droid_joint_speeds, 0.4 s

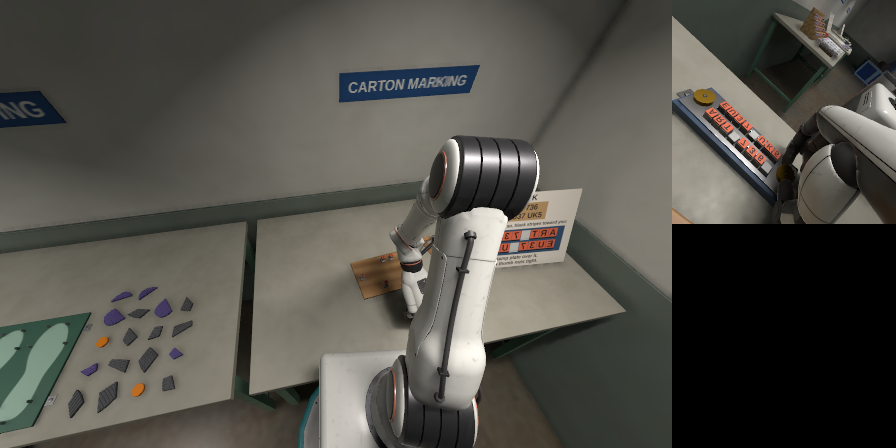R joints 11 28 128 -41 69 148, 332 -145 26, -1 -1 -100, -94 -34 1, 11, tips 17 43 153, 26 87 156, 9 64 89, -14 60 80, -31 60 72. Torso joints 560. Base. Camera 19 151 826, 67 -3 -74, -5 -100 0

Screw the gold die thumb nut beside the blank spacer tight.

[0.16, 0.07, -0.15, 0.26, 0.17, 0.10, 1.00, 0.000, 0.000, 0.000, 0.000, 0.000, 0.000, 0.000, 0.000, 0.000, 0.000, 0.000, 0.000, 0.000, 0.000, 0.000, 0.000, 0.000, 0.000, 0.000]
